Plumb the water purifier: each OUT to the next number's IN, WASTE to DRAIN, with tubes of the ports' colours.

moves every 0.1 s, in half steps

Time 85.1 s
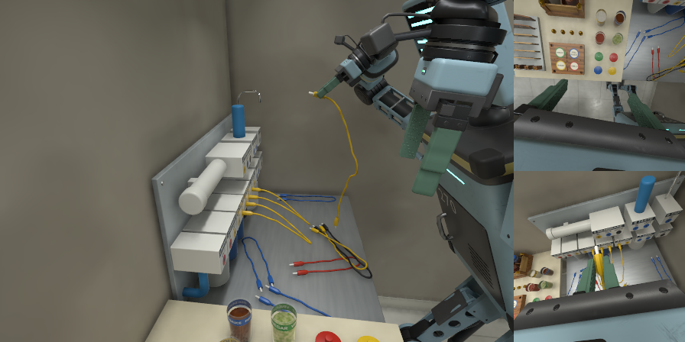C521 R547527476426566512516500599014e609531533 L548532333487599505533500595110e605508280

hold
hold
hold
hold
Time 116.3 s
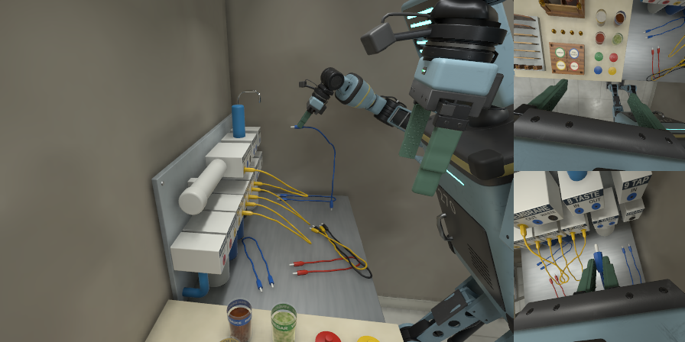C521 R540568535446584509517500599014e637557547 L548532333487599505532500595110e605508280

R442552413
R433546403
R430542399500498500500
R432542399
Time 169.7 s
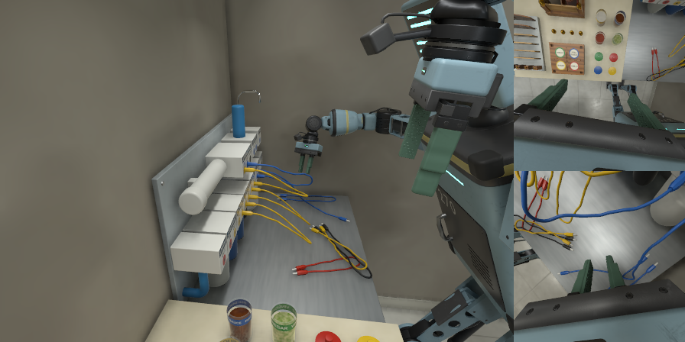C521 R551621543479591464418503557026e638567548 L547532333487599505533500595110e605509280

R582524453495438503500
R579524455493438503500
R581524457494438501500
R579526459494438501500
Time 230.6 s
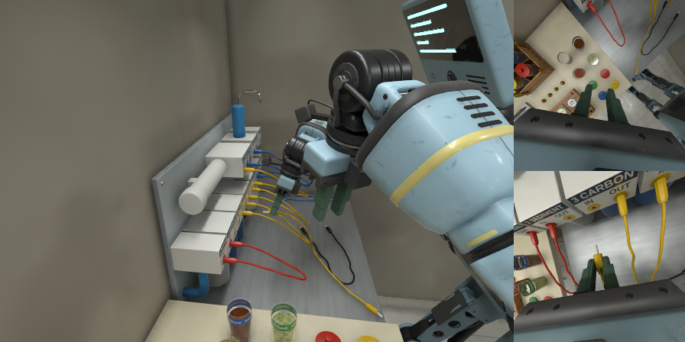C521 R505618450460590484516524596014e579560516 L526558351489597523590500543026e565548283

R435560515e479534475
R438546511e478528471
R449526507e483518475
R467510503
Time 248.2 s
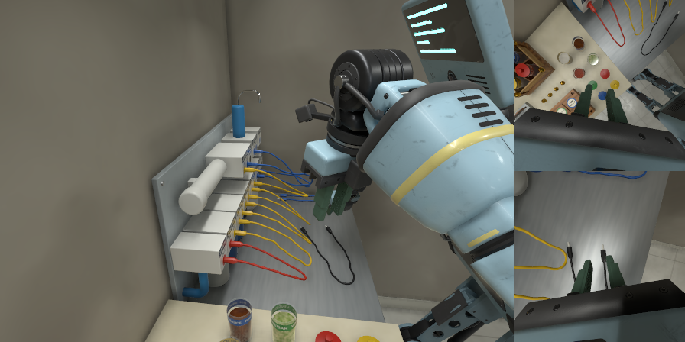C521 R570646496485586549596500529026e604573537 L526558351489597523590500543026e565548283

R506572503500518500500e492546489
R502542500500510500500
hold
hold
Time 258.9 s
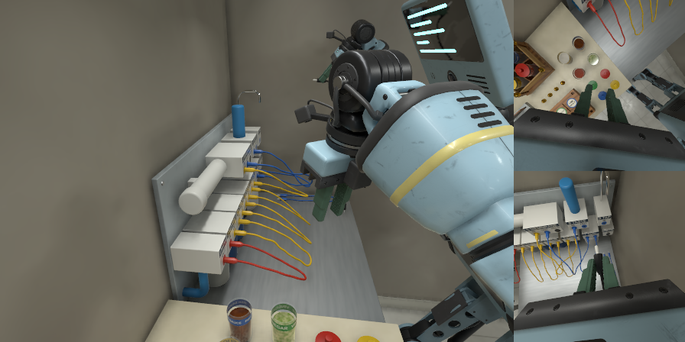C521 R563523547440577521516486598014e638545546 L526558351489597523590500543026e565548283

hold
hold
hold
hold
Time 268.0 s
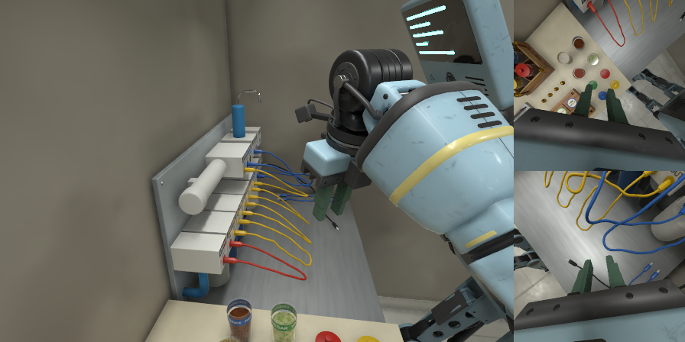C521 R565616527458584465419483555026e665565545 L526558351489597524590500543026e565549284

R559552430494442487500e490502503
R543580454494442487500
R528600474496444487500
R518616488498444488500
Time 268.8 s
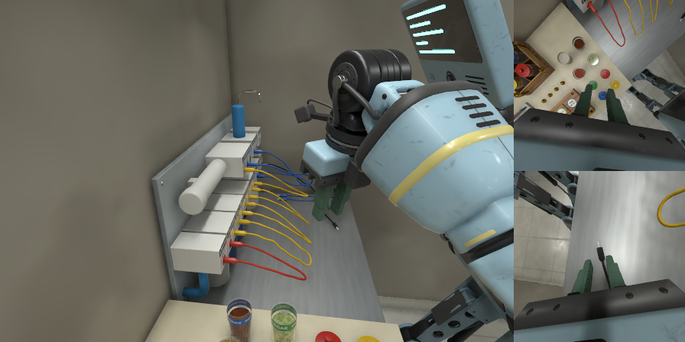C521 R577652515507585448401500485026e640568548 L526558351489597523590500543026e565548284

Re494508499
hold
hold
hold
hold
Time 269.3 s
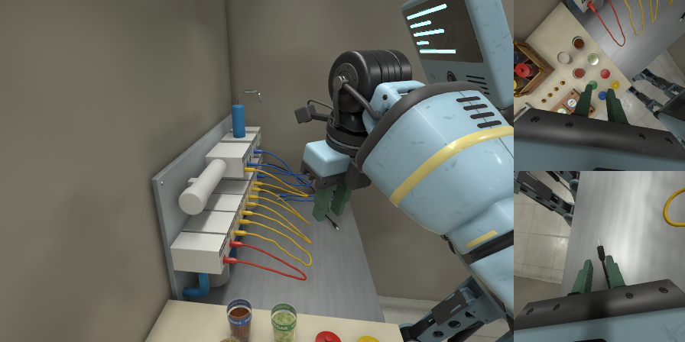C521 R577654516509586449401500483026e639569548 L526558351489597523590500543026e565548284

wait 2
R498498500
hold
R500500500
hold
R501512496498500500500
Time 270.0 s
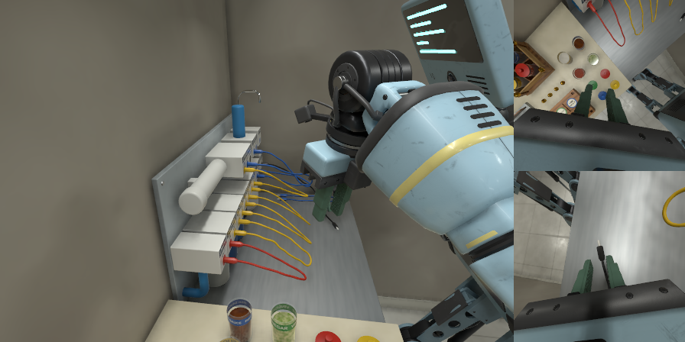C521 R577654515508586449401500483026e639569548 L526558351489597523590500543026e565548284

R502532486496500499500
R501548476496500499500
R502556472496502499500
R501550478
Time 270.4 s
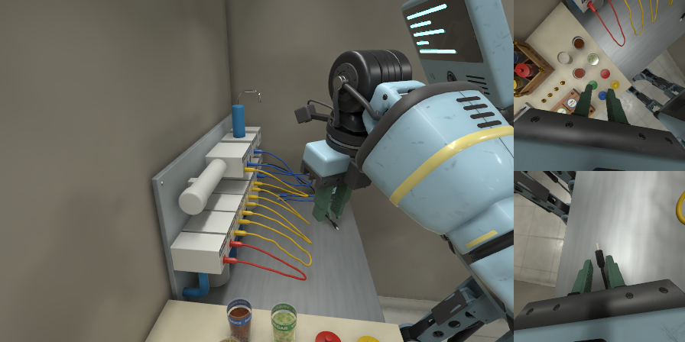C521 R577663511509584447401500484026e635572547 L526558351489597523590500543026e565548284

R502534486498500500500
R501516492e486500498
hold
hold
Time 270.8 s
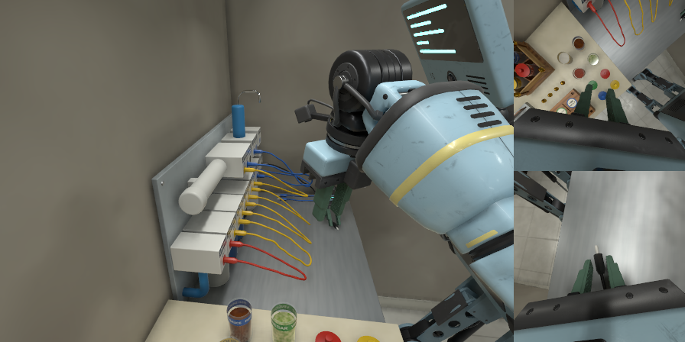C521 R577668509509584446401500484026e632573546 L526558351489597523590500543026e565548284

hold
R500500500500500500475
hold
hold
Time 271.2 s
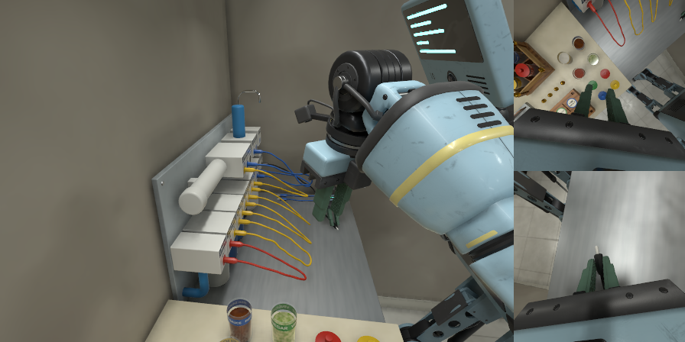C521 R577668509509584446401500484014e632573546 L526558351489597523590500543026e565548284

hold
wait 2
R500478500
R498450500500504500500
R492418501500516500500
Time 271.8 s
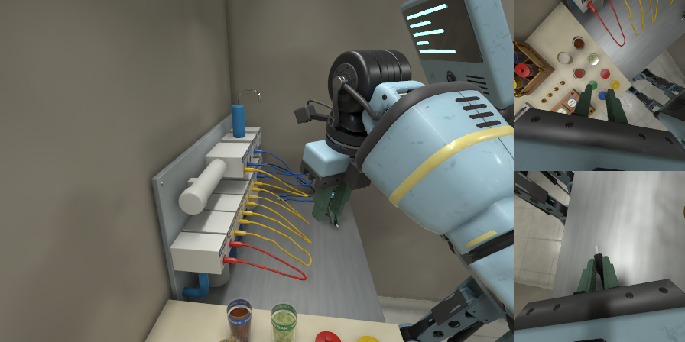C521 R577662509508584446401500485014e635571547 L526558351489597523590500543026e565548284

R486394500500532500500
R478380501500546500500
R473376502500554498500
R469376504500558498500
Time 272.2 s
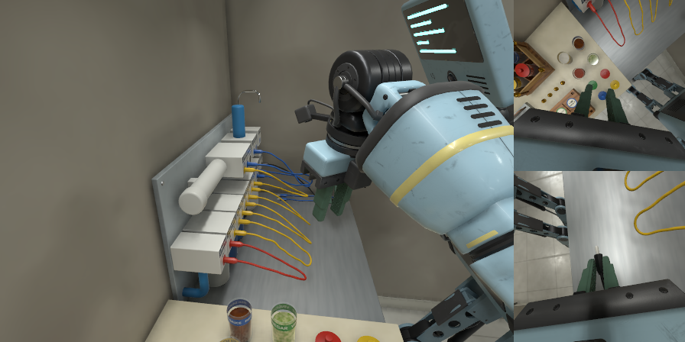C521 R573637509491584447401500516014e650566548 L526558351489597524590500543026e565548284

R465380503500560500500
R457386502500562500500
R450390499500562500500
R439396499500564500500
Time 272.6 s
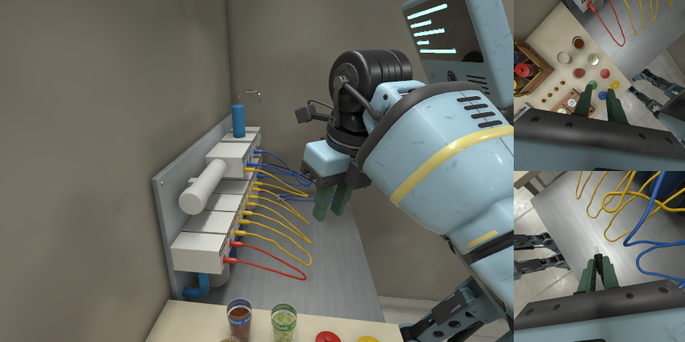C521 R564612510468584456419500559014e658564547 L526558351489597523590500543026e565548284

R430406498500564500500
R417420498500564500500
R408432497500566500500
R397452499500566500500
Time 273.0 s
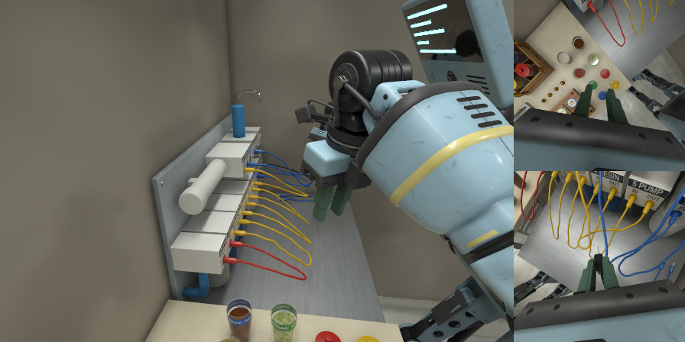C521 R547593509452584476455500589014e645561548 L526558351489597523590500543026e565548284

R389468500500564500500e390464490 Le498500500
R379484500500564500500e382458481
R374492504502562502500e377464468
R382506505502550500500e384480461 Le500498498
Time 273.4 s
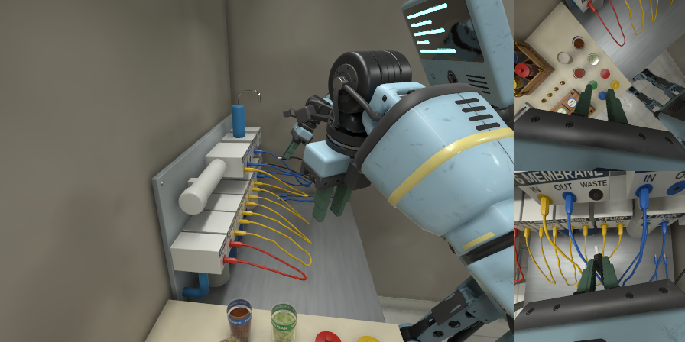C521 R521589509446584500500500600014e619554543 L526558351489597523590500543026e564549284

R396502509502534502500e407484460
R424508509500516500500
R450510509
R475508506
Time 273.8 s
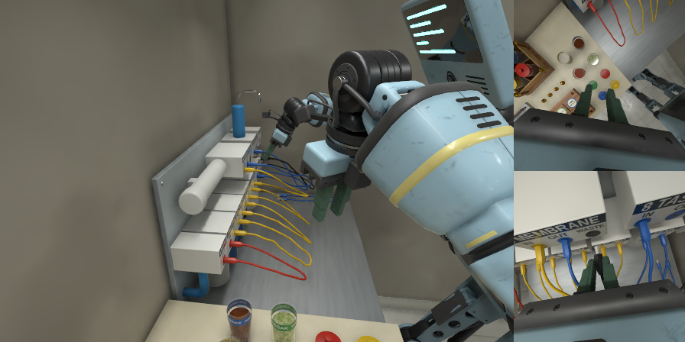C521 R504590511447584508516500599014e603552536 L526558351489597523590500543026e565548284

hold
hold
hold
hold
hold
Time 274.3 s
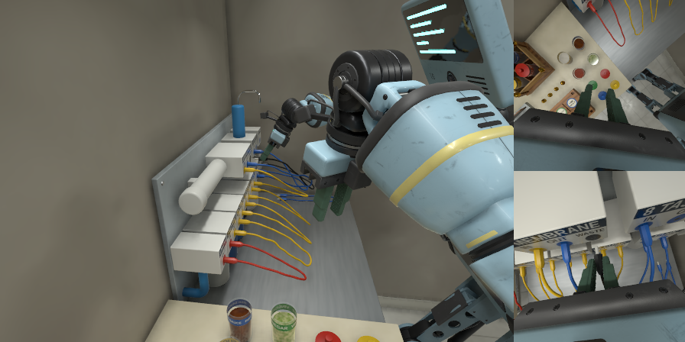C521 R503590511446584508516500599014e603553536 L526558351489597523590500543026e565548284

R502502500
hold
hold
hold
R490498499
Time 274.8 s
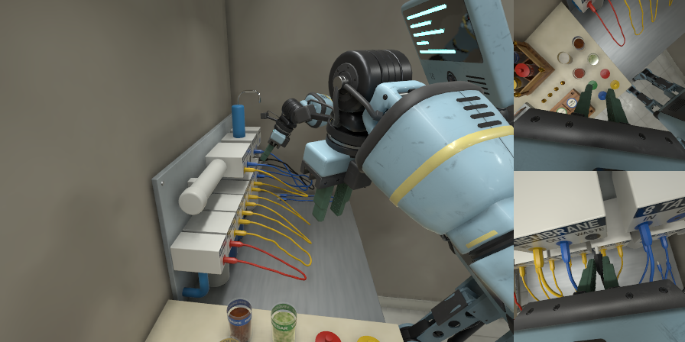C521 R503590511446584508516500599014e603553536 L526558351489597523590500543026e565548284

R482498499
R478500501
R475500502
R473500504
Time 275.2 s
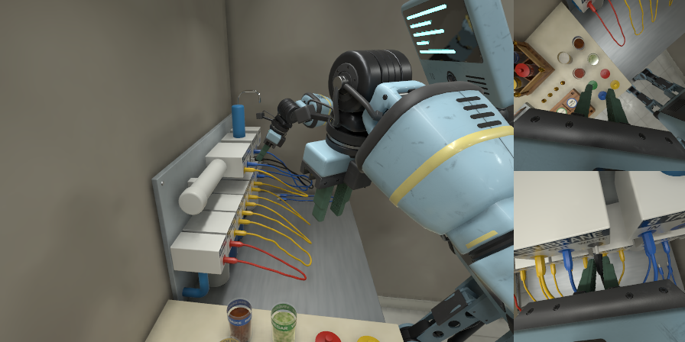C521 R498590511447584508516500599014e599553534 L526558351489597523590500543026e565548284

R469500506
R465502507
R462502509502502502500
R464502509
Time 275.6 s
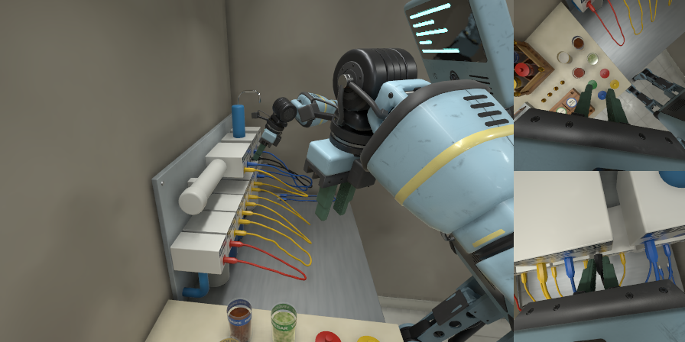C521 R496590511449586508516500599014e595553531 L528557351489597524590500543026e565548284

R469502508 L490504503
R485502506
R500502502
R502502502
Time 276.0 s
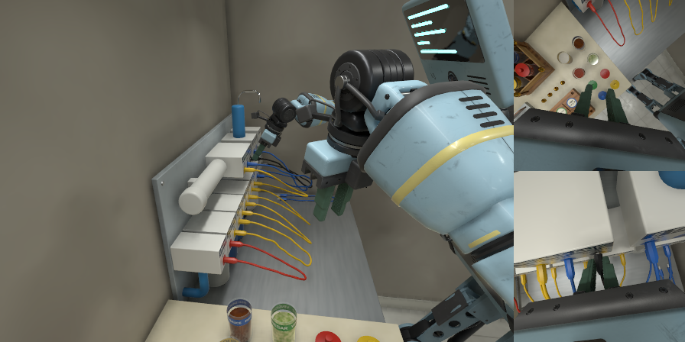C521 R495590511447585509516500599014e596553532 L526558351489597523590500543026e565548284

R502500500
Re502492500
R500500500
hold
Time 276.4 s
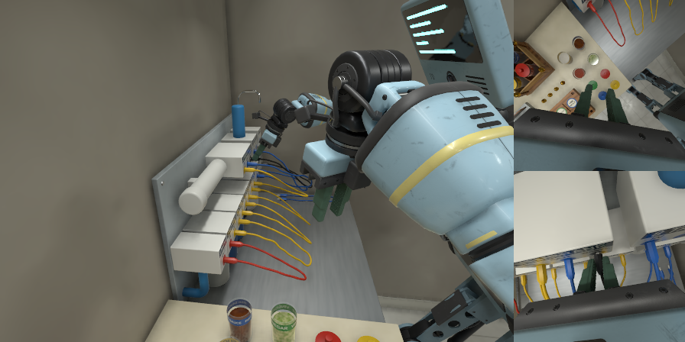C521 R495590511446584509516500599014e597552532 L526558351489597523590500543026e565548284

hold
R496500501
R488500502
R475500506
R462500509
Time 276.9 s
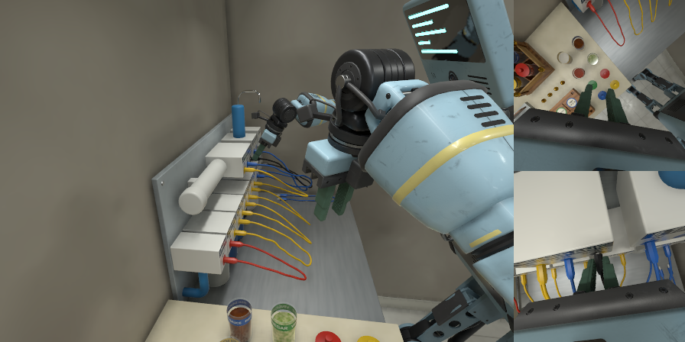C521 R495590511448585508516500599014e596552531 L527557351489597524590500543026e565548284

R460502508
R466502509
R485502506
R502502502
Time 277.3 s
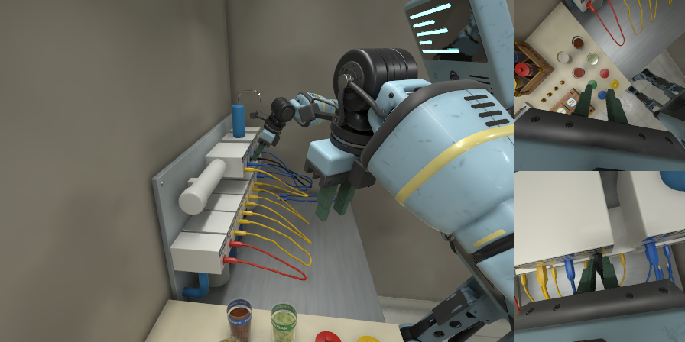C521 R494590512449585508516500599014e595552531 L527557351489597524590500543026e565548284

R504502501
hold
hold
hold
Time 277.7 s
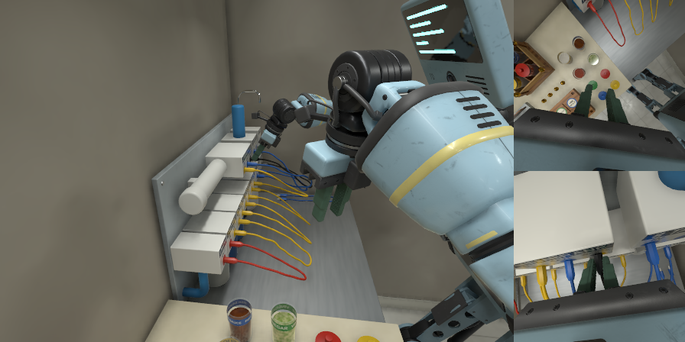C521 R494590512446584509516500599014e596553532 L526558351489597523590500543026e565548283

R512482498500500500512
R529464498
R559452498
R585460502e564486536
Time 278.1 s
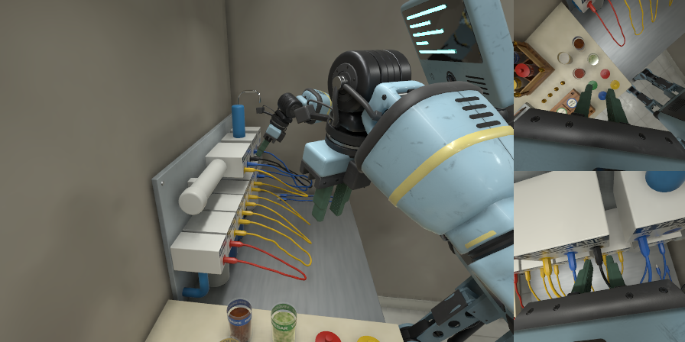C521 R501584511446584509516500599026e601551535 L526558351489597524590500543026e565548284

R606474507e583496542
R617490513e599510543
R620502520e605518540
R617508527
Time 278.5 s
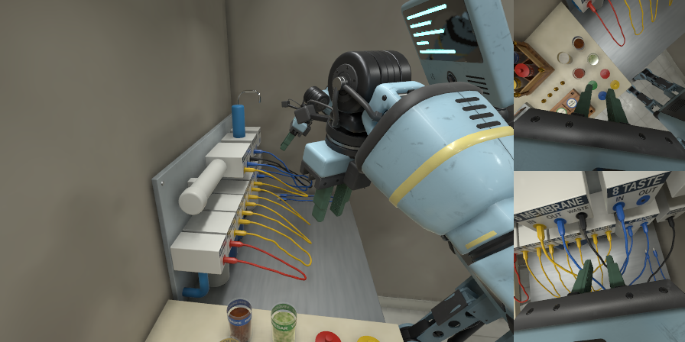C521 R525581514446583509516500599026e622552544 L526558351489597524590500543026e565549284

R607520540500500500500
R595536554500500502500
R583550569499500504500
R576556578499500504500
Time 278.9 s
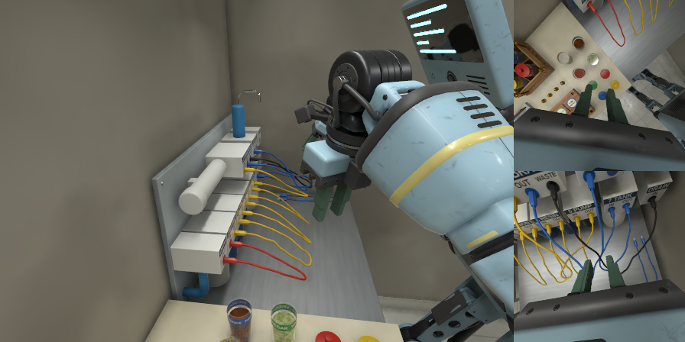C521 R548589528443582509516500599026e654563547 L526558351489597524590500543026e565548284

R575560582499500504500
R573560581501500504500e610536478
R568562577501500504500e597534472 Le496504501
R562568572501500504500e583526472
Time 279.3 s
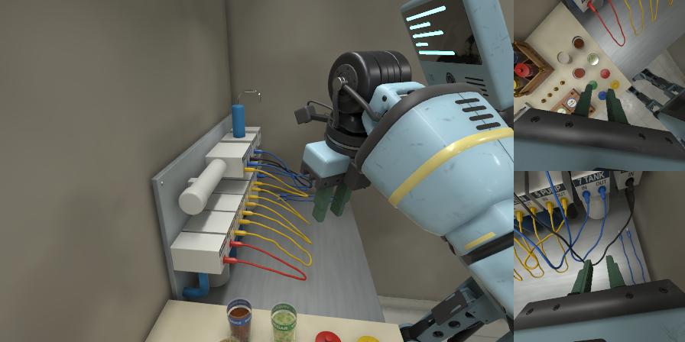C521 R562601543441580510516500599026e671568543 L526558351489597523590500543026e564549284

R547578564501500506500e565518473 Le498500500
R533594553499500506500e541512482
R516606541499500504500e515506492 Le503494496
R505616533501500504500e496504501 Le505492495
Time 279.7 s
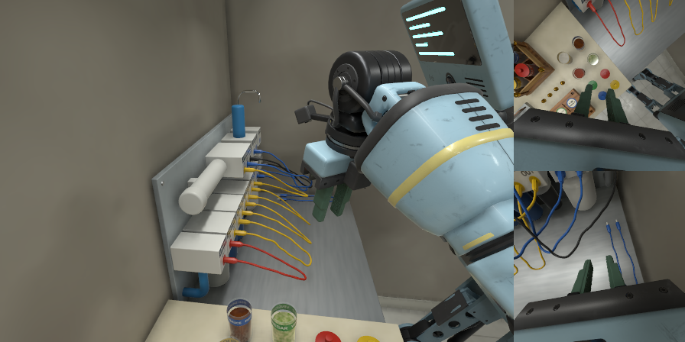C521 R570621555438578510516500599026e680571539 L526558351489597523590500543026e564549284

R498616528501500506500e476498509
R498622528501500504500e463494515
R488606529501500504500e442486524
R476590527e421478529
